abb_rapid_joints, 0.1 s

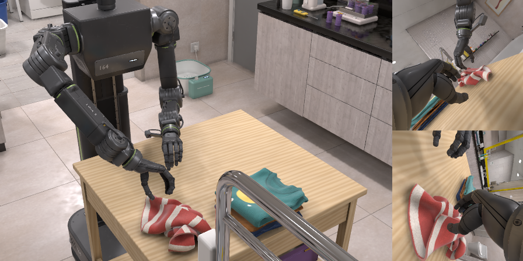R joints 103 25 -146 72 21 21 43, 652 -146 902, 49 0 -87, 5 100 3, 36, tips 13 15 104, 18 63 105, 3 64 105, -10 64 103, -23 66 92. L joints 3 3 -31 105 -5 -24 9, 522 -40 886, 62 -33 -71, -62 33 -71, 38, tips 13 -14 105, 18 -65 105, 3 -65 105, -11 -66 102, -23 -67 92. Torso joints 737. Base. Camera 1674 -685 1776, -73 47 -50, 55 84 -1
T_ROB_R: MoveAbsJ [103.2,25.4,-146.2,71.9,20.5,20.8,43.1], vmax, fine, tool0;
T_ROB_R: g_MoveTo 36.1;
T_ROB_R: Set_thumb [12.6,14.8,104.2];
T_ROB_R: Set_index [17.7,63.2,105.4];
T_ROB_R: Set_middle [3.3,63.8,105.0];
T_ROB_R: Set_ring [-10.3,64.2,102.6];
T_ROB_R: Set_little [-23.5,66.4,92.2];
T_ROB_L: MoveAbsJ [2.6,3.1,-30.7,105.3,-4.8,-24.0,8.5], vmax, fine, tool0;
T_ROB_L: g_MoveTo 38.3;
T_ROB_L: Set_thumb [12.7,-14.2,104.6];
T_ROB_L: Set_index [18.0,-65.0,105.3];
T_ROB_L: Set_middle [3.3,-65.1,105.3];
T_ROB_L: Set_ring [-10.8,-65.6,102.0];
T_ROB_L: Set_little [-22.9,-66.6,91.9];
Set_torso [737.4];
Set_base [0.0,0.0,0.0];

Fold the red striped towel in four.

T_ROB_R: MoveAbsJ [100.9,23.8,-145.3,68.0,16.4,23.0,44.7], vmax, fine, tool0;
T_ROB_R: g_MoveTo 36.5;
T_ROB_R: Set_thumb [12.7,14.1,104.1];
T_ROB_R: Set_index [17.7,62.5,105.4];
T_ROB_R: Set_middle [3.2,63.7,105.1];
T_ROB_R: Set_ring [-10.4,64.0,102.6];
T_ROB_R: Set_little [-23.4,67.2,92.2];
T_ROB_L: MoveAbsJ [2.6,3.1,-30.7,105.4,-4.7,-24.1,8.5], vmax, fine, tool0;
T_ROB_L: g_MoveTo 38.6;
T_ROB_L: Set_thumb [12.8,-13.9,104.6];
T_ROB_L: Set_middle [3.3,-65.0,105.3];
T_ROB_L: Set_ring [-10.9,-66.2,102.0];
T_ROB_L: Set_little [-22.8,-66.5,91.9];
